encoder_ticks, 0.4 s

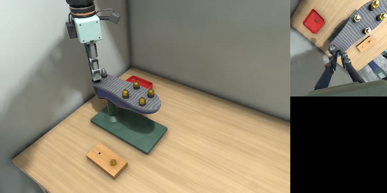R joints -30 50 6 53 -5 77 51, 578 346 211, 0 0 -100, -29 -96 0, 16. Torso joints 357. Base. Camera 322 -182 580, 51 57 -64, 74 -67 -1
1710,2618,2113,2652,1995,2921,2631,16,357,0,0,2048

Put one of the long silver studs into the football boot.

1698,2616,2088,2651,2015,2925,2754,10,357,0,0,2048
